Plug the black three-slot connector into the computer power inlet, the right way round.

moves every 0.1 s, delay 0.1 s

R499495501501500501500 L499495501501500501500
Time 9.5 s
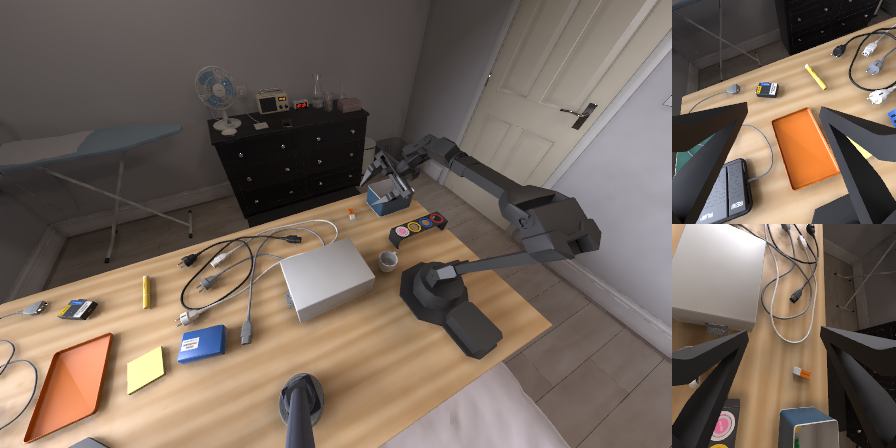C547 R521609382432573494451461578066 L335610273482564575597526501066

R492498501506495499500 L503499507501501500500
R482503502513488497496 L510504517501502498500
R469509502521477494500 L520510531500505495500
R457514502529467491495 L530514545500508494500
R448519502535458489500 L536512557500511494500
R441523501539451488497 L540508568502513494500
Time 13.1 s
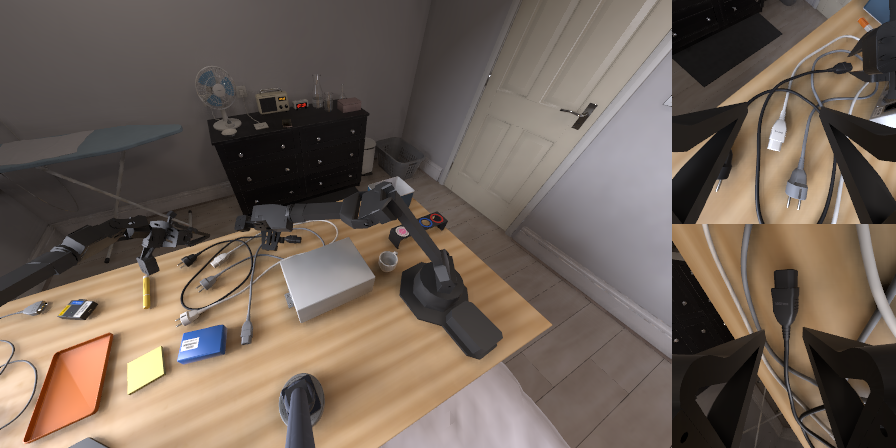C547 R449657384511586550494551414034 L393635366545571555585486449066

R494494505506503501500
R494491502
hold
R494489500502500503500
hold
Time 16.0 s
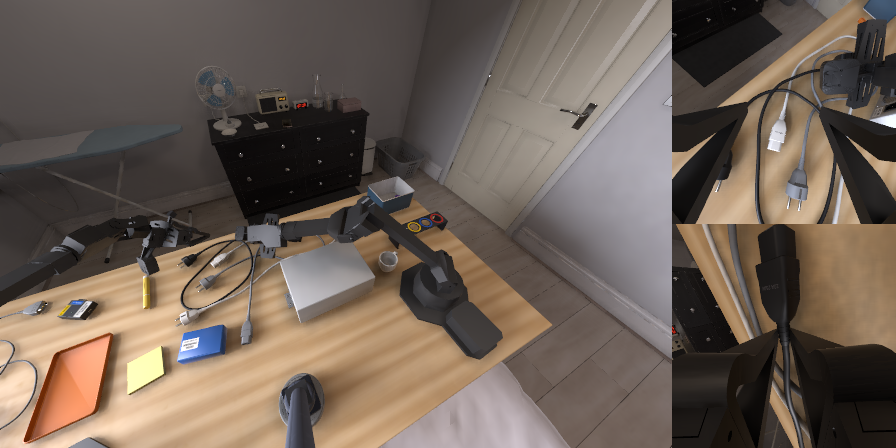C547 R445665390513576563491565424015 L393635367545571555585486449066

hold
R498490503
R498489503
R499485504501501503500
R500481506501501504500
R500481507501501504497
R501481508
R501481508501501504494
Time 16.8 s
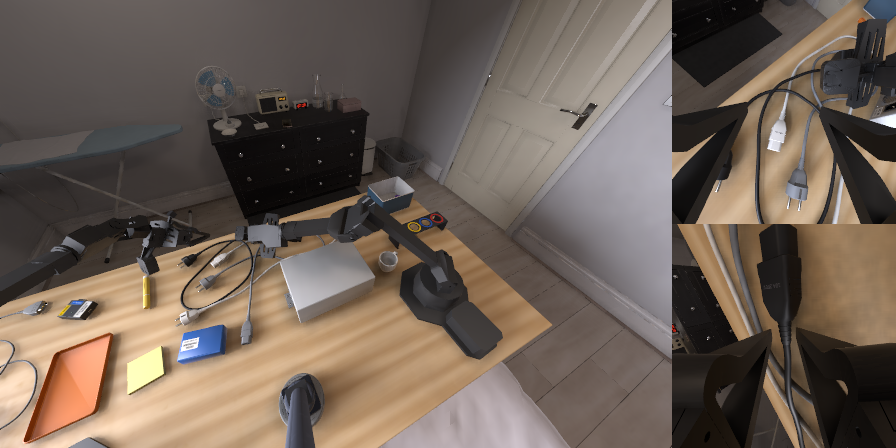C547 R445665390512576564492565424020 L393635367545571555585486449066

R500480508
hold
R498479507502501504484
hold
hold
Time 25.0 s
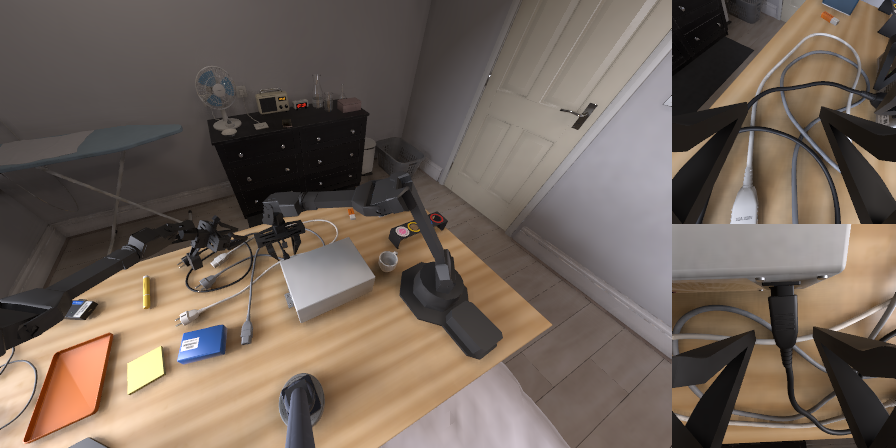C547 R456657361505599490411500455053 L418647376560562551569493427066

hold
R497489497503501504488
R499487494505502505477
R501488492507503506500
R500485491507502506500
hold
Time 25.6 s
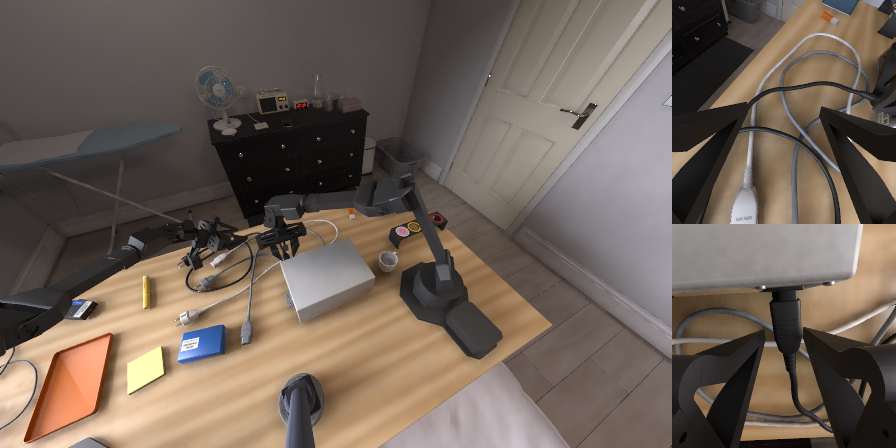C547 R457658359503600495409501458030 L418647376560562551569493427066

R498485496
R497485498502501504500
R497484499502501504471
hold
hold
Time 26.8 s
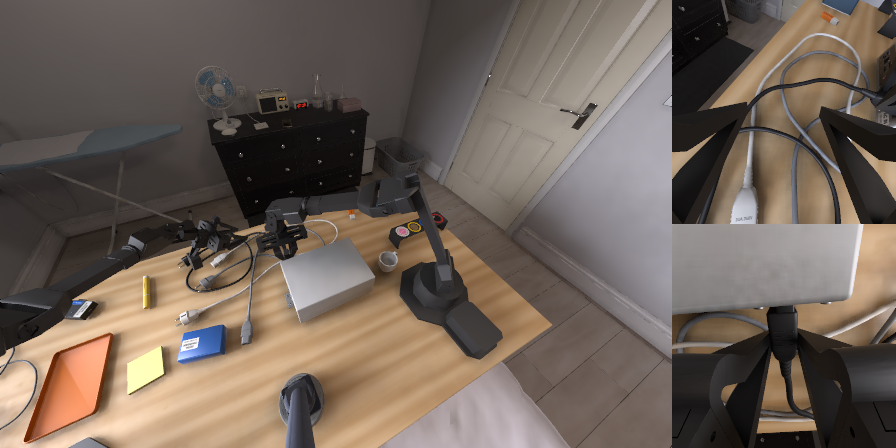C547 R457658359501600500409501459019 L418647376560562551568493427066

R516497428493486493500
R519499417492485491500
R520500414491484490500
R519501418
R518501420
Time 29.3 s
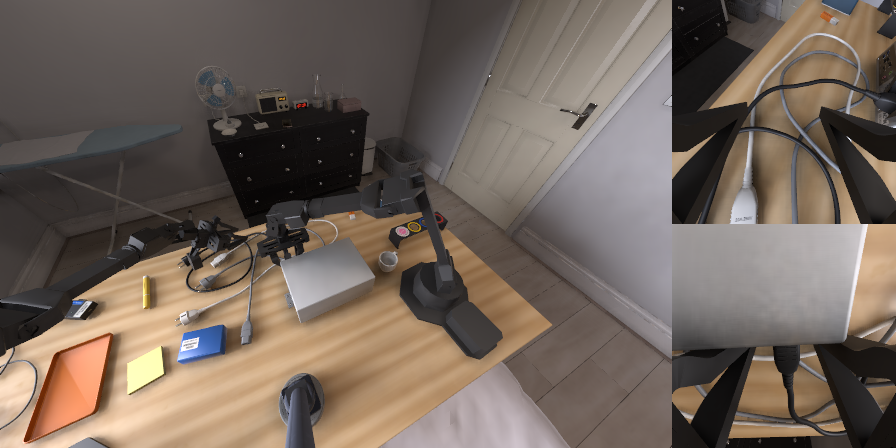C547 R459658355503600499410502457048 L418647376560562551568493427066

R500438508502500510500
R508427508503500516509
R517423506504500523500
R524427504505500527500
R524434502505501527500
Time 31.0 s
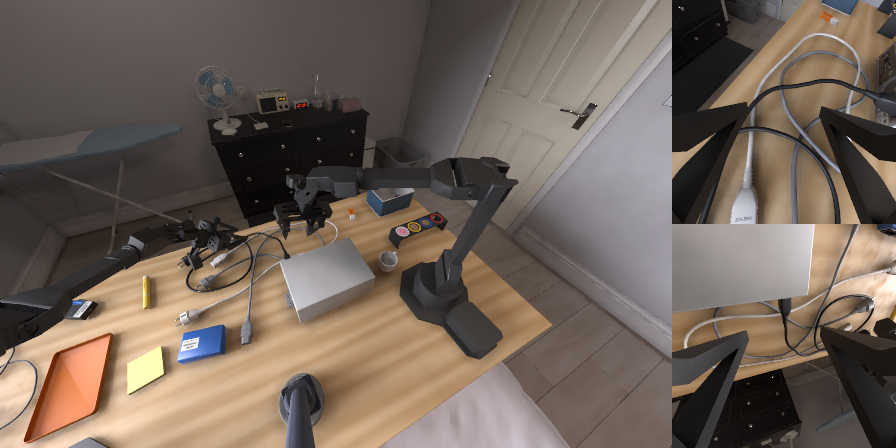C547 R468625356467594505415473456066 L418647376560562551568493427066

done
